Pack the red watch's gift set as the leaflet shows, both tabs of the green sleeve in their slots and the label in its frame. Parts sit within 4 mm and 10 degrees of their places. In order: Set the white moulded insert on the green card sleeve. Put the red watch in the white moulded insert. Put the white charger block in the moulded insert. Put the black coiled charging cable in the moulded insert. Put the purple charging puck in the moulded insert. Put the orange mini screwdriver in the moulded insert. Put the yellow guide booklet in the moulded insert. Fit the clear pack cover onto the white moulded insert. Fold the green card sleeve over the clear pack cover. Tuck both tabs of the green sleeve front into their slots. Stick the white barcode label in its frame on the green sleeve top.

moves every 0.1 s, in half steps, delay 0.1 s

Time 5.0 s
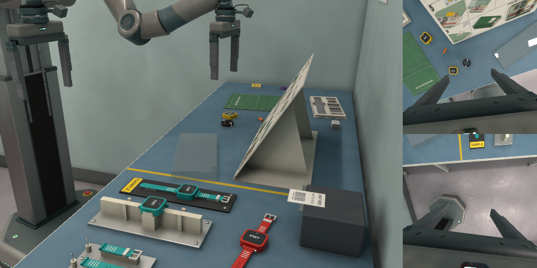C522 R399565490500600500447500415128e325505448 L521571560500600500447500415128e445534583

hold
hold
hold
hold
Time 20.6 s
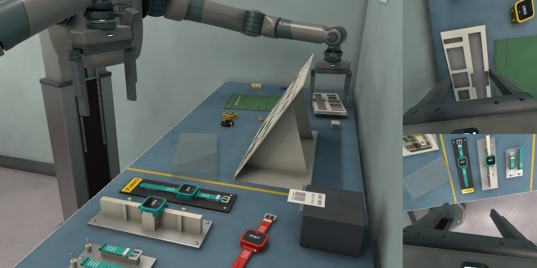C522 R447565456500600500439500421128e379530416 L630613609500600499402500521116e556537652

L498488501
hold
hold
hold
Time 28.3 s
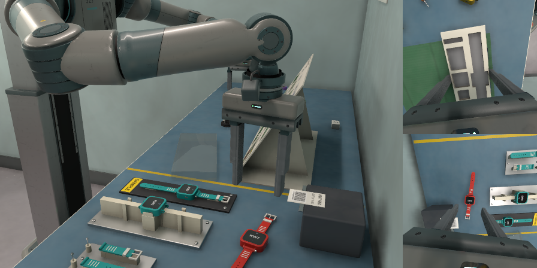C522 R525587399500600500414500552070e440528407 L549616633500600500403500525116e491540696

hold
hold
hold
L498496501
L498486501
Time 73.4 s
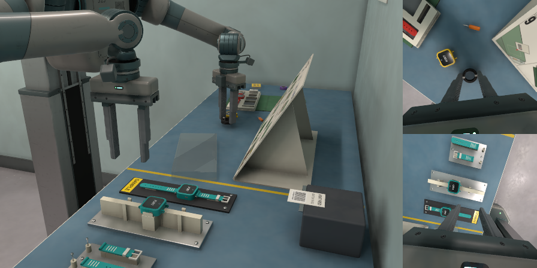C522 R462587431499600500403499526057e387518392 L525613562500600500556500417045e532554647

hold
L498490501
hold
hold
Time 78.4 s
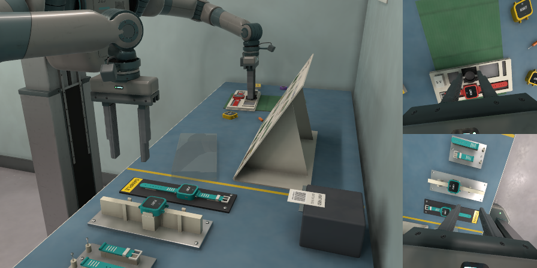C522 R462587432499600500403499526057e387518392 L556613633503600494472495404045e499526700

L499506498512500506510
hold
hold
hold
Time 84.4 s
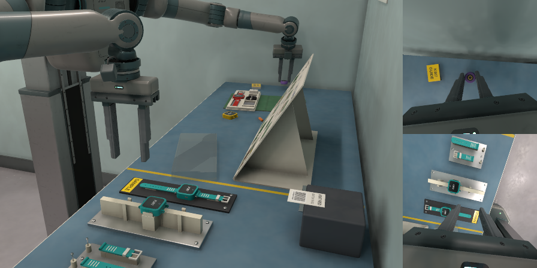C522 R462587432499600500403499526057e387518392 L602608684503597526599500488032e517531683

L482450486500504500500
L459424466500506500500
L433418444500508500500
L406432421498508501500
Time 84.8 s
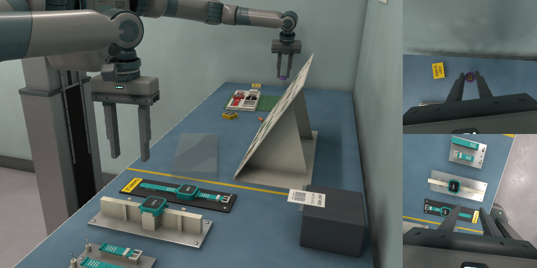C522 R462587432499600500403499526057e387518392 L599600681504596526599500485032e515529686

L388454407498508501500
L379476397499508503500
L376490396499508503500
L375508394499508503500e476492520
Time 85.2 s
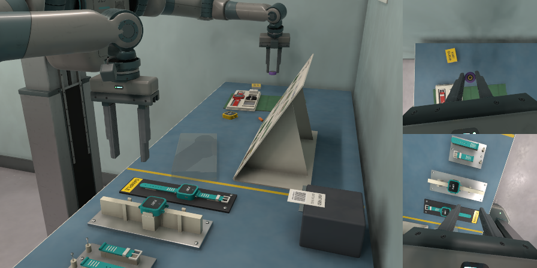C522 R462586432499600500403499526057e387518392 L582593666506596526598499480032e507525694

L380526398499508503500
L396550415497506504500
L419568433497506504500
L449572458
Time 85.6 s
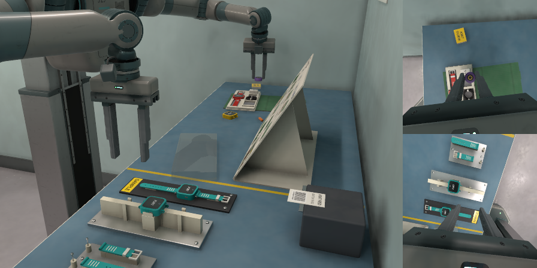C522 R462587431499600500403499526057e387518392 L564597651507596526597499476032e503524697

L472564478
L488546493500502500500
L495534498
L497522499
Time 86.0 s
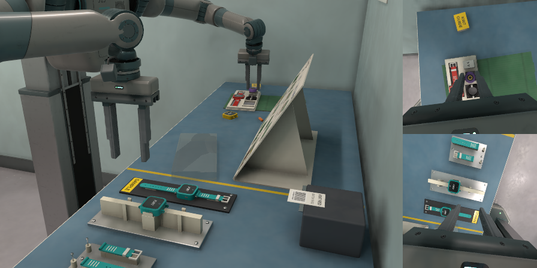C522 R462587431499600500403499526057e387518392 L560607647506597525597500475032e503528696

L500514500
hold
L498504501
hold
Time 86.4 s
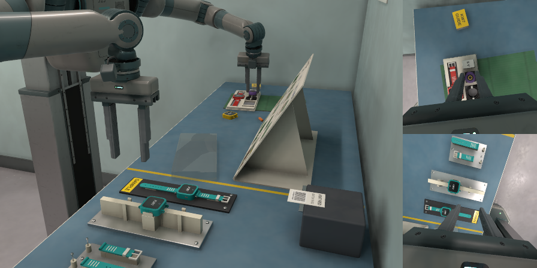C522 R462587431499600500403499526057e387518392 L560610647507596525597500474032e504529696

hold
hold
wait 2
L499500498488500494500
L501500497477500489500
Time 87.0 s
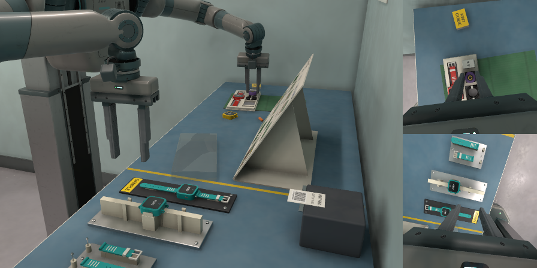C522 R462587431499600500403499526057e387518392 L560610647507597525597500474032e504529696

L500504500477500489500
L498504501485500492500
L496504502
L497502504
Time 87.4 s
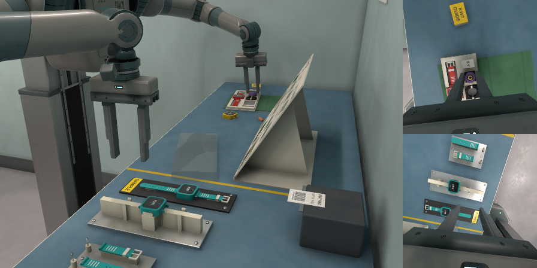C522 R461586432500600500403499526057e387518392 L560611647512598515596492475032e498526700

L497502504503500501500
L497502504505500502500
L498502501509500505500
L499502498514500506500
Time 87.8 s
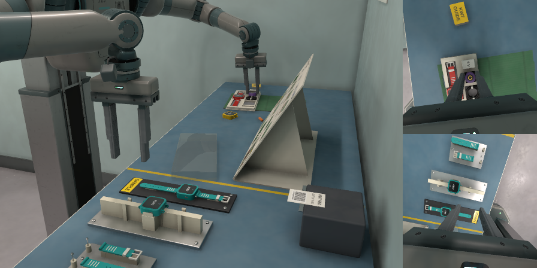C522 R462587431499600500403499526057e387518392 L559612647511598516596493475032e498526700

L501504497515500508500
L501504497514500506510
L499502498509500505500
hold
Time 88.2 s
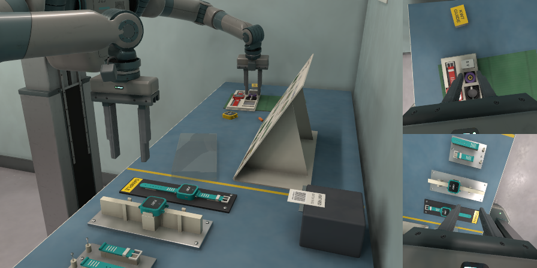C522 R462587431499600500403499526057e387518392 L560613647507597524597499474042e502530696

hold
hold
L500488500
L500474500
L498456501
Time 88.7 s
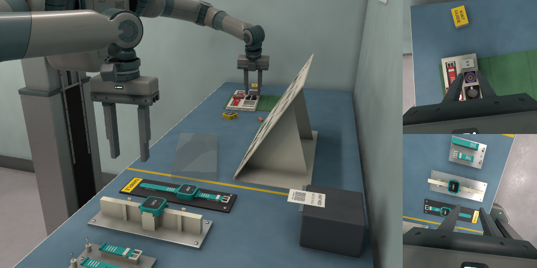C522 R462587431499600500403499526057e387518392 L560613647507597525597500474042e503530696

L498446501
L498448501
L498460501
L498476501
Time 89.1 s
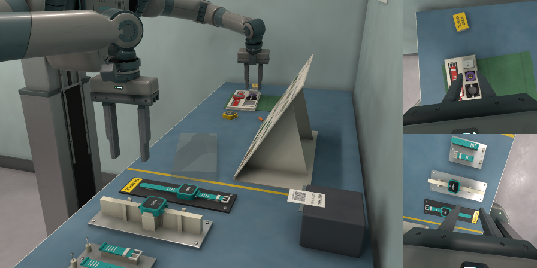C522 R462587431499600500403499526057e387518392 L560605647507597525597500474042e503528696

L498488501
hold
hold
hold
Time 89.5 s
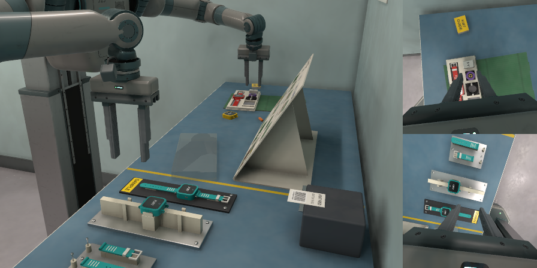C522 R462587431499600500403499526057e387518392 L560602647507597525597500474042e503527697

L498484496498522501489
L497470488496544502500
L496454469495566503500
L495450444493576503500
L495456420492586506500
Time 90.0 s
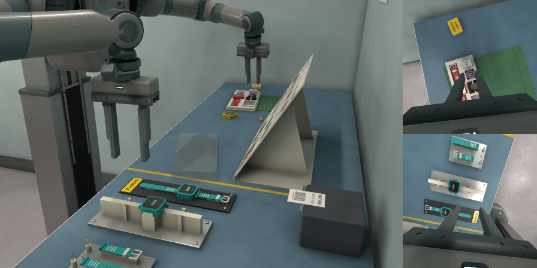C522 R462587432499600500403499526057e387518392 L560599645510597522590500457031e501525698

L495468402493592508500e528500480
L494482392495598507500e537506471
L493490385495600509500
L493496384495604509500
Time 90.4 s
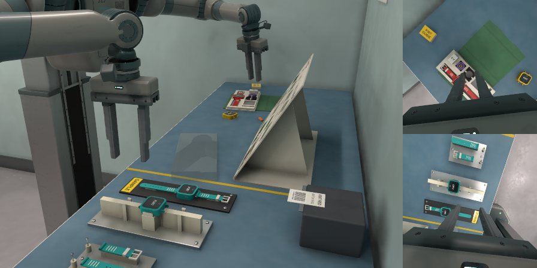C522 R462587431499600500403499526057e387518392 L559593631515598511558500418031e505525696

L491498384496606511500
L491498384498608510500
L493498384499608512500
L493500384501608511500
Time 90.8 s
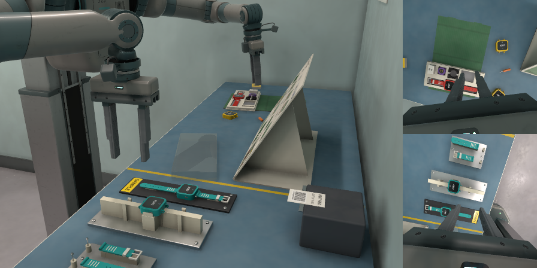C522 R462587431499600500403499526057e387518392 L558593612513599501503501400031e513528688

L493504384503606510500e569518413
L492512386504602509500
L492524391505600506500
L492540397505596506500
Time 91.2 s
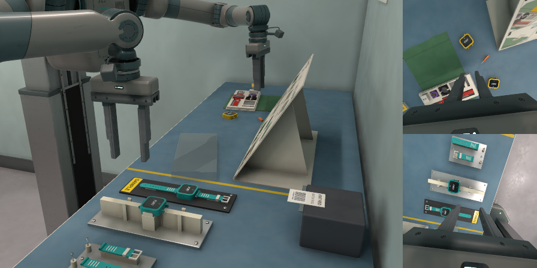C522 R462587431499600500403499526057e387518392 L558594593506600497446500416031e524531675

L492556410507590505500
L494566432506582504500
L496570455505574502500
L498564477503554501500
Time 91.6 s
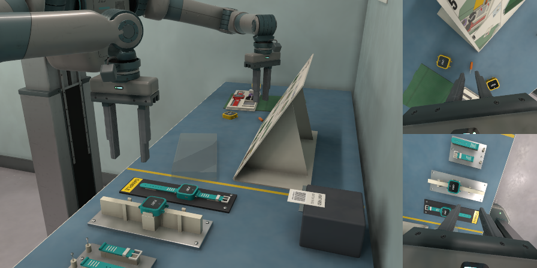C522 R462587431499600500403499526057e387518392 L557602577500600499411500454031e532537660

L497554490502532499500
L499534498
L498518501
hold
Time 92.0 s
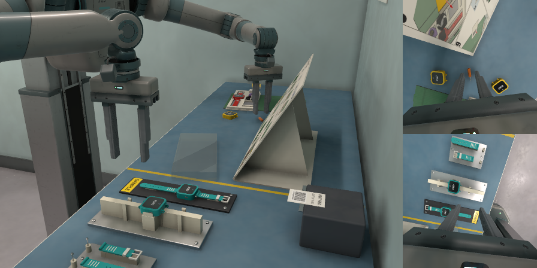C522 R462587431500600500403499526057e386518392 L556611574500600501403500477031e533541656

hold
hold
L501510502498500501500
L501520502
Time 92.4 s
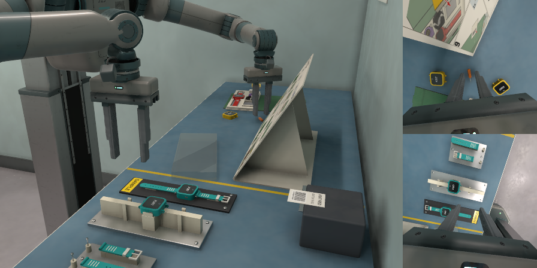C522 R462587431499600500403499526057e386518392 L557612574500600501403500477031e533541656

L502526504
L501522502
L501516502
L498510501500500500495
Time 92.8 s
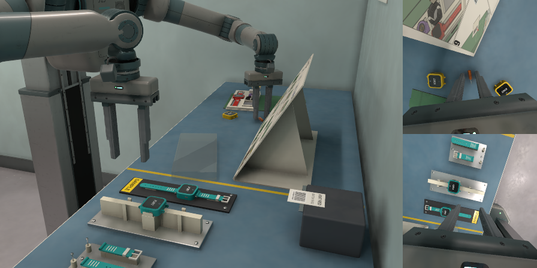C522 R462587431499600500403499526057e386518392 L557616574500600500403500477031e532543656

L498506501
L498502501500500500495
hold
L499498503499500498495
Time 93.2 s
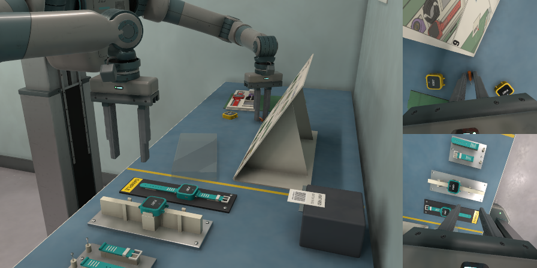C522 R462587431500600500403499526057e386518392 L557617574500600500403500477021e532544655

hold
L499498503500500500495
Le504494498
L500498500500500500497
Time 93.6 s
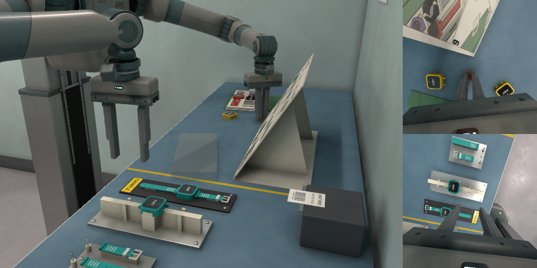C522 R462587431500600500403499526057e386518392 L557617574500600500403500477011e532544656

hold
L498500501500500500497
hold
L499498503
L497492504
L499486503
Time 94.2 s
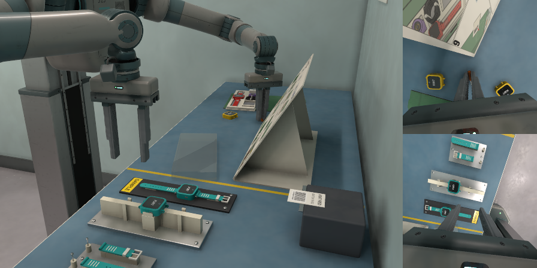C522 R462587431500600500403499526057e386518392 L557617574500600500403500477009e532543655

L498472501
L498462501
L498460501
L498466501
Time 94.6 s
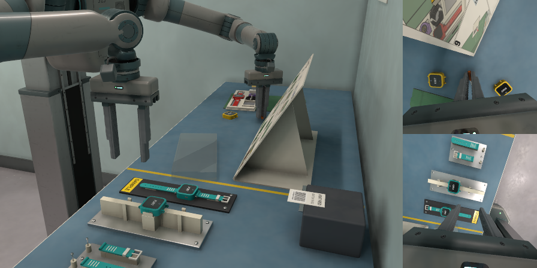C522 R462587431499600500403499526057e386518392 L557614574500600500403500477009e533541656

hold
hold
hold
hold
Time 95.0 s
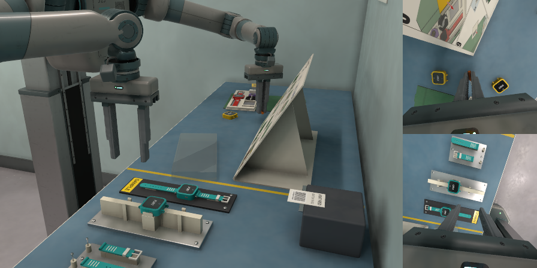C522 R462587431499600500403499526057e386518392 L557610574500600500403500477009e533540656

L499488503498522501500
L498480505498544501500
L497466512500564500500
L494460521500576500500
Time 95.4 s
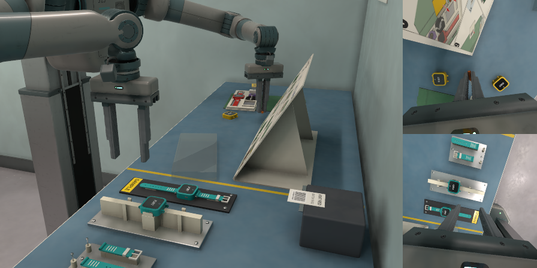C522 R462587431499600500403499526057e386518392 L557609574499600500401499487009e533539656

L489454537500584500500
L484454550500590500500
L480460563500594500500e479460557
L478470573500598500500
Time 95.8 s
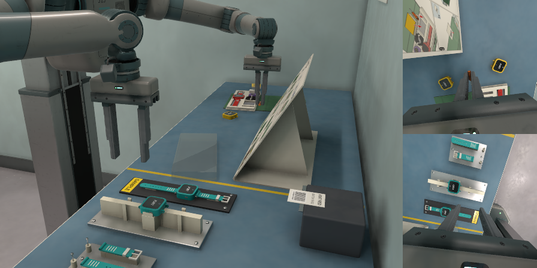C522 R462587431499600500403499526057e386518392 L556602579500600500405500531009e532534661

L476480578500600500500
L475492581500602500500
L475502581498602501500
L476512578500600500500
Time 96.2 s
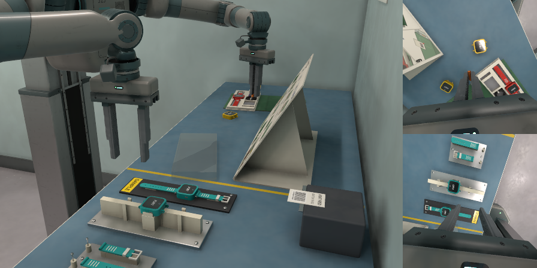C522 R462587431499600500403499526057e386518392 L552598591500600500436500577009e527529672

L479522570501596502500
L480532561501590502500
L486538545501584502500
L491540531500576500500
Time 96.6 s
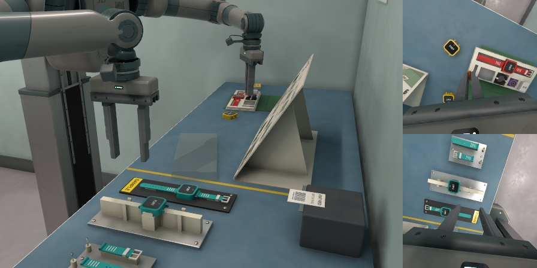C522 R462587431500600500403499526057e386518392 L549601602499600500485500599009e519527682

L493538517499560498500
L496534511499540498500
L497530504
L499526503500508500500
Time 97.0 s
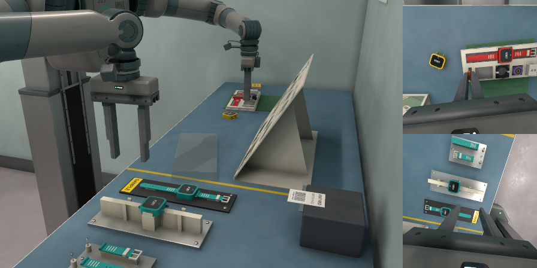C522 R462587431499600500403499526057e387518392 L547608606500600500522500598009e516529684

L498520501
L500514500e505500496
hold
L498502501
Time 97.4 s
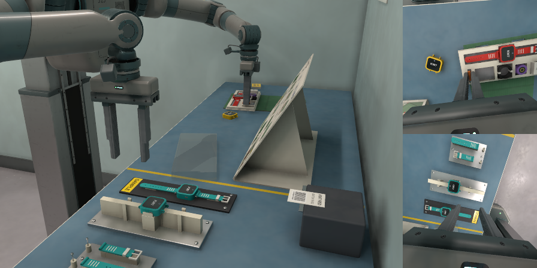C522 R462587431499600500403499526057e387518392 L547612607499600500525500597009e516530684

L498500501
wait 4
L498500501
hold
L499504503
L498508501
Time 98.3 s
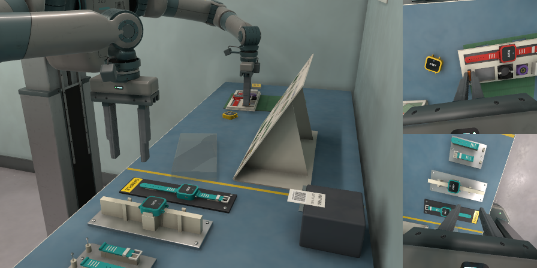C522 R462587431499600500403499526057e387518392 L547612607500600500525500597009e517529684

L498508501
L496504502
hold
hold
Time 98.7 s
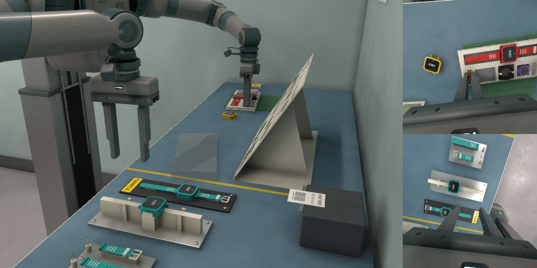C522 R462587431499600500403499526057e387518392 L547614607500600500525500597009e517530684

hold
L498498501499500498506
hold
hold
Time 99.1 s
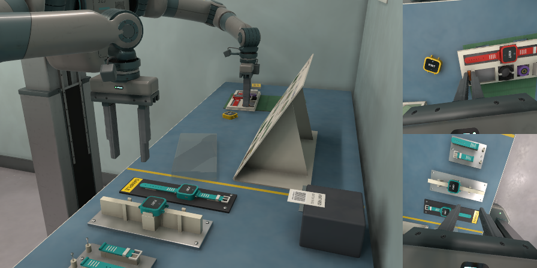C522 R462587431499600500403499526057e387518392 L547614607500600500525500597015e516530684

hold
L500498500
L500488500
L500474500
L498456501
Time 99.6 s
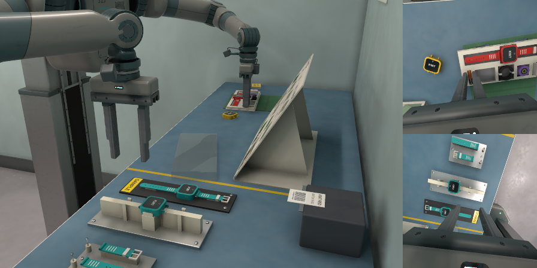C522 R462587431499600500403499526057e387518392 L547613607500600500525500597015e516530684

L498446501
L498450501
L498460501
L498476501
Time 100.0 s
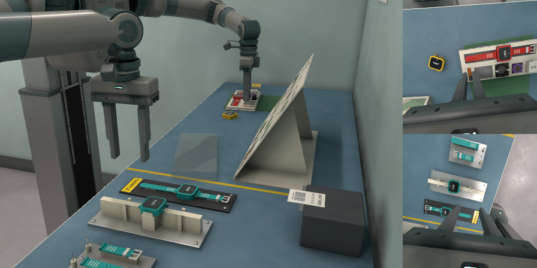C522 R462587431499600500403499526057e387518392 L547606607501600500525500597015e516527685

hold
hold
hold
hold
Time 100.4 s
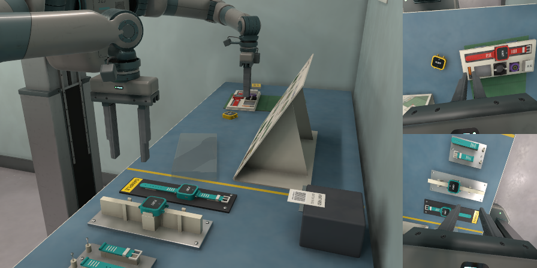C522 R462587431499600500403499526057e387518392 L547603607500600500525500597015e516526685

L502474513498484496540
L508452530497466490540
L519438571497446486534
L527442611499436480500
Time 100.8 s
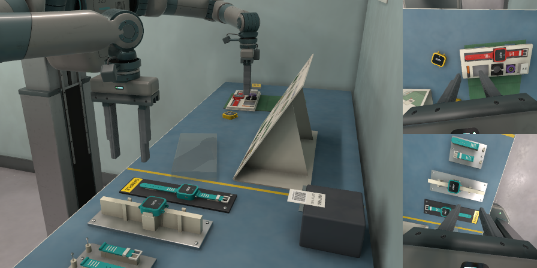C522 R462587431499600500403499526057e387518392 L548599609503600499515500599065e515525687

L536460643501428479500
L539478659503424479500
L543492666507420477500
L544496668509418478500
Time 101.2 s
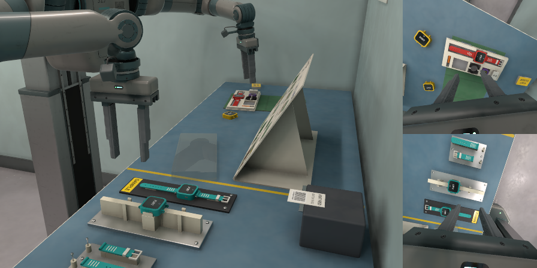C522 R462586432500600500403499526057e386518392 L554593631514599503475500597066e501519699

L544498670514416478500
L542498669515416480500
L542498669517418481500
L542500669518418482500
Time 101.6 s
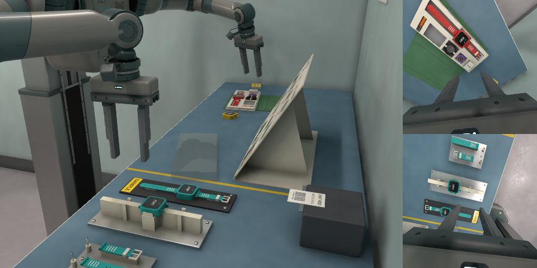C522 R462587431499600500403499526057e387518392 L561593659520596518433500575066e490515706

L542512664520422486500
L541532658522426490500
L533560633521432492500e539524479
L526580603519438493500e550528471
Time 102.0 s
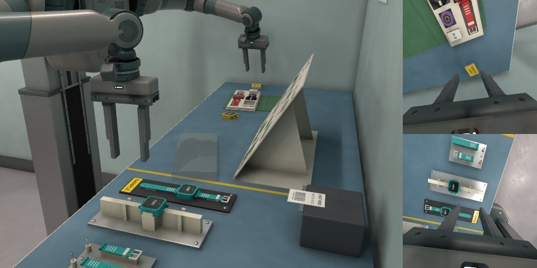C522 R462586432500600500403499526057e387518392 L568596685515592536408500539066e488515707

L514582562515456495500
L508568530510474497500
L502544508
L498522501
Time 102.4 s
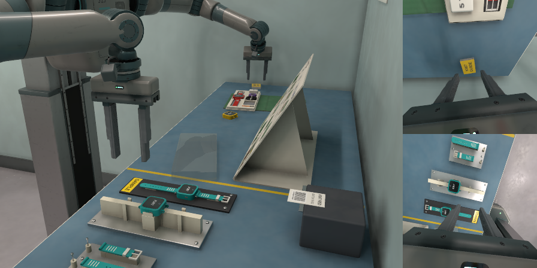C522 R462587432499600500403499526057e387518392 L571608696507589546401500515066e495519703

L497508499502500499500
hold
hold
hold
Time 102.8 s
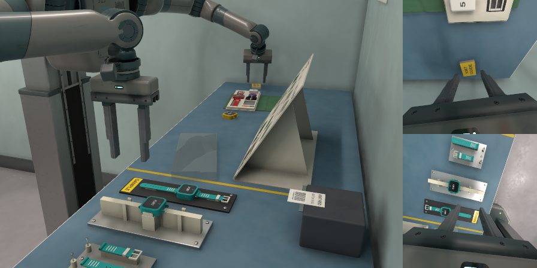C522 R462586432499600500403499526057e387518392 L571611696507588547401500515066e496521702

hold
L499506498
L500516496500498500500
L500520496
L501518497
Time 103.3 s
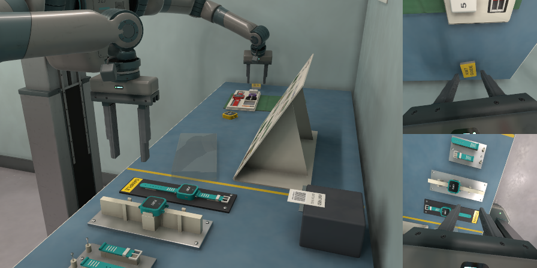C522 R462586432499600500403499526057e387518392 L571612696507588547401500514066e496521702

L498512501
L498508501499500498495
hold
L498502501500500500495
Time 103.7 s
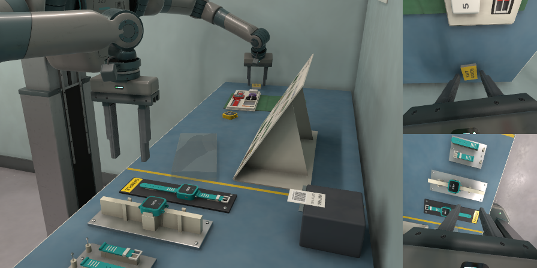C522 R462587432499600500403499526057e387518392 L571615696507588546401500514061e497522701

hold
L497500499500500500495
L497498499
L497498499500500500495
